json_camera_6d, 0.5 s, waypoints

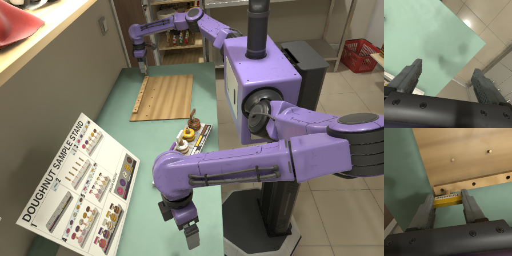R -275 -345 1499, 9 75 65, -6 66 -75, 49. L -18 246 655, 10 75 65, 41 56 -72, 94. Base. Camera 780, -10 -75 -65
{"right": {"position": [-0.275, -0.345, 1.499], "rotation": [0.994, -0.028, -0.106, -0.062, 0.659, -0.749], "gripper": 0.049}, "left": {"position": [-0.018, 0.246, 0.655], "rotation": [0.905, -0.340, 0.256, 0.414, 0.561, -0.717], "gripper": 0.094}, "base": [0.000, 0.000, 0.000]}

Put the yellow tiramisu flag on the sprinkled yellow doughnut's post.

{"right": {"position": [-0.191, -0.261, 1.319], "rotation": [0.982, 0.036, -0.186, -0.164, 0.658, -0.735], "gripper": 0.042}, "left": {"position": [-0.018, 0.246, 0.654], "rotation": [0.905, -0.340, 0.256, 0.414, 0.561, -0.717], "gripper": 0.094}, "base": [0.000, 0.000, 0.000]}
